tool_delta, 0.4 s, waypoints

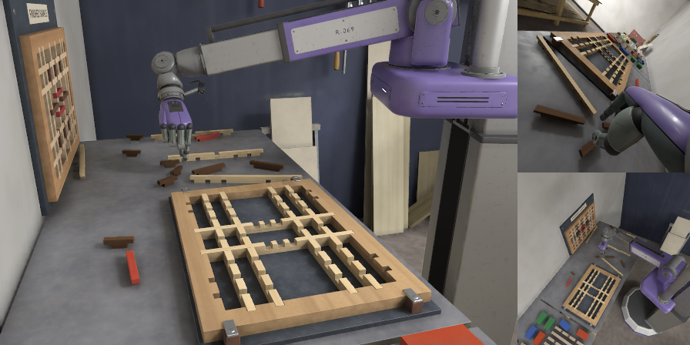R -189 338 1073, -1 100 -2, 33 -1 -94, 7, tips 15 29 122, 15 66 123, 6 36 86, -8 31 78, -18 32 70. Base. Camera 1202, 0 34 94, 100 0 0

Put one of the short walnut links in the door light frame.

R477419510501501499499t500500500i500500500m500500500r500500499l500500500 B500500500
